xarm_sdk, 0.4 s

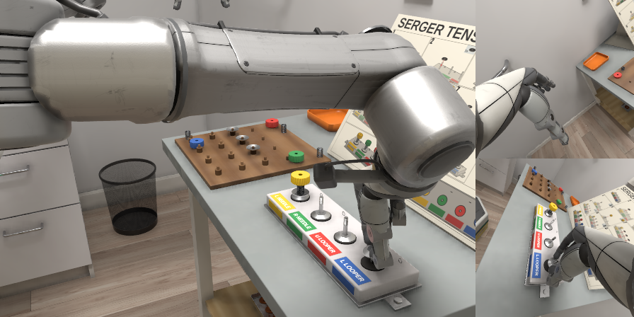R 651 -453 865, 6 -2 -100, 29 96 0, 8, tips 17 34 122, 18 68 123, 7 48 69, -11 45 62. L 584 338 1087, 0 0 -100, -100 0 0, 104, tips 9 10 133, 25 -112 135, 6 -113 135, -11 -113 131. Base. Camera 381 -900 1222, 20 89 -41, 97 -24 -4
right.set_servo_cartesian([651.1, -453.1, 864.8, 180.0, 3.4, 163.2])
right.set_gripper_position(66)
right.move_thumb(16.9, 33.7, 122.2)
right.move_index(18.2, 67.8, 123.2)
right.move_middle(6.7, 48.1, 69.1)
right.move_ring(-10.5, 44.9, 61.7)
left.set_servo_cartesian([584.0, 337.6, 1087.1, 179.8, -0.1, -90.0])
left.set_gripper_position(850)
left.move_thumb(8.8, 10.0, 133.1)
left.move_index(24.9, -112.4, 134.9)
left.move_middle(6.5, -112.6, 135.3)
left.move_ring(-11.3, -113.3, 131.3)
base.move(0.0, 0.0, 0.0)

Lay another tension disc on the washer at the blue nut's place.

right.set_servo_cartesian([651.4, -453.4, 857.1, 180.0, 3.4, 163.3])
right.set_gripper_position(0)
right.move_thumb(17.0, 38.8, 120.8)
right.move_index(18.3, 63.1, 121.4)
right.move_middle(6.7, 48.1, 69.0)
right.move_ring(-10.5, 45.0, 61.6)
left.set_servo_cartesian([583.7, 337.6, 1087.2, 179.9, -0.1, -90.0])
base.move(0.0, -0.1, 0.0)
